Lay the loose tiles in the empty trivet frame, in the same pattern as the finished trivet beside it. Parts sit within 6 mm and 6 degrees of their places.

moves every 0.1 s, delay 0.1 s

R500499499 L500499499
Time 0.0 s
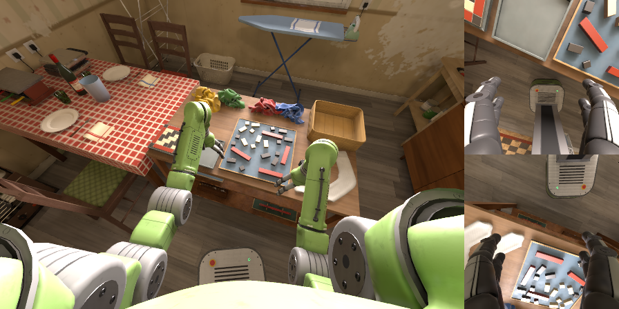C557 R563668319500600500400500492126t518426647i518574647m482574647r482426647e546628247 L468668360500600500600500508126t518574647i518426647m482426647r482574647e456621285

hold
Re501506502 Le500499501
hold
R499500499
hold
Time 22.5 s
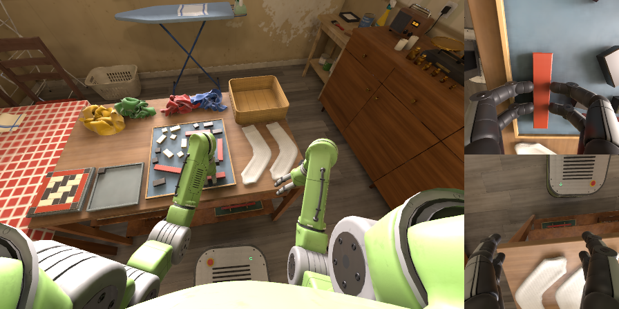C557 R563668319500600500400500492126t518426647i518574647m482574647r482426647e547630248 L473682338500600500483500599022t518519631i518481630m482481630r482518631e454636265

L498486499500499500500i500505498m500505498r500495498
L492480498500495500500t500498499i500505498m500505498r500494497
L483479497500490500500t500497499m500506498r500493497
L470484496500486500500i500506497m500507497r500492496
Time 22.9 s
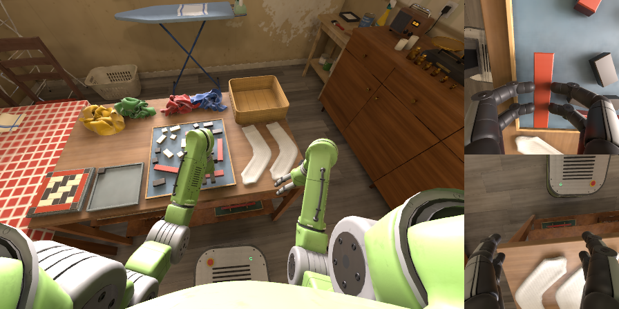C557 R563668319500600500400500492126t518426647i518574647m482574647r482426647e547630248 L470676337500600500478500598020t518519630i518483630m482482630r482518631e454635265

L459492495500483500500t500496498i500507496m500508496
L450497494500481500500i500508496r500491495
L444499494500480500500m500509496r500490495
Re500501500 L443499493499480500500e487496494
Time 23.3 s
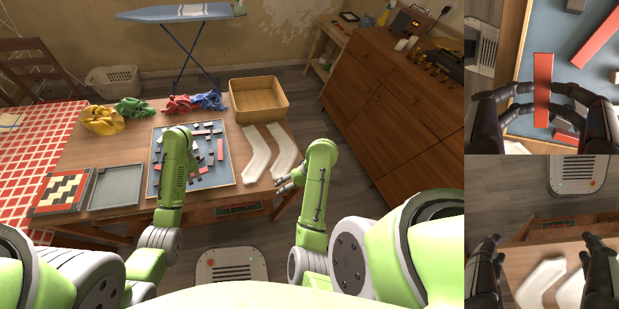C557 R563668319500600500400500492126t518426647i518574647m482574647r482426647e547630248 L449673335501600501450500587020t518519630i518483630m482482630r482518631e448634261

Re500502500 L444500492499481501500e488495496
L443500493500481501500
L443500493500481501500
L444499493500480501500
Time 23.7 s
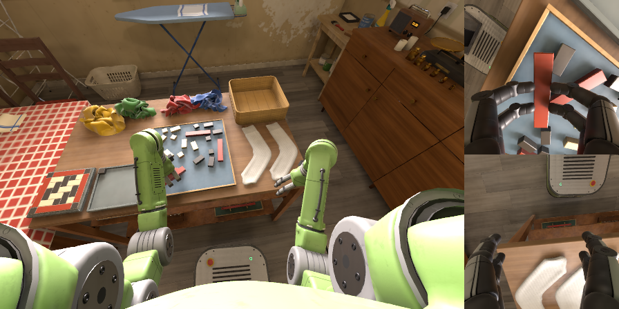C557 R563669319500600500400500492126t518426647i518574647m482574647r482426647e547631248 L428674332501600500430500572020t518519630i518483630m482482630r482518631e444634260

L444499493500480501500
L443499493500481501500
L443499493500481501500
L443499493500481501500
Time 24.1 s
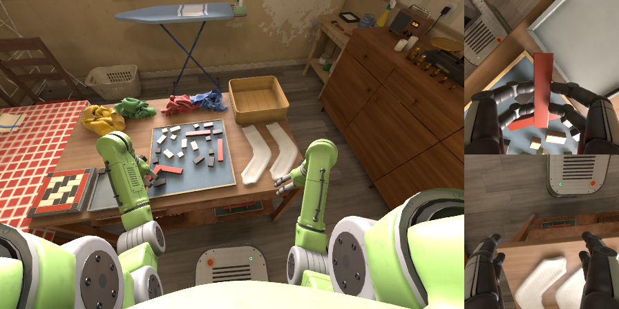C557 R563669319500600500400500492126t518426647i518574647m482574647r482426647e547631248 L404674330501600500413501549020t518519630i518483630m482482630r482518631e438633263

L444499493500481501500
L444498493500480501500
L443498493500480501500
L443498493500481501500
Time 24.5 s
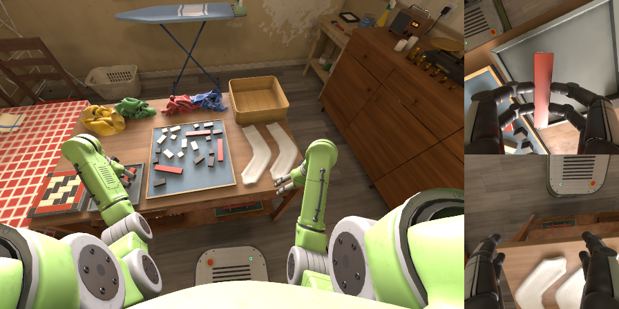C557 R563669319500600500400500492126t518426647i518574647m482574647r482426647e547631248 L379674327501600500402501522020t518519630i518483630m482482630r482518631e427631268

L445499494500481501500
L452499495500481501500
L461499495500483501500
L474500496500487502500
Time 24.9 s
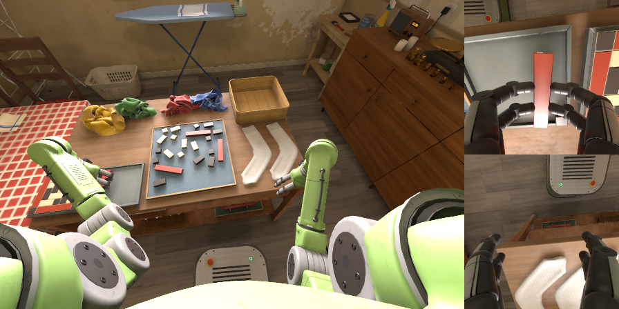C557 R563669319500600500400500492126t518426647i518574647m482574647r482426647e547631248 L358674324501600500400501494020t518519630i518483630m482482630r482518631e414626273

L485499498501491502500
L494499500501495501500
hold
hold
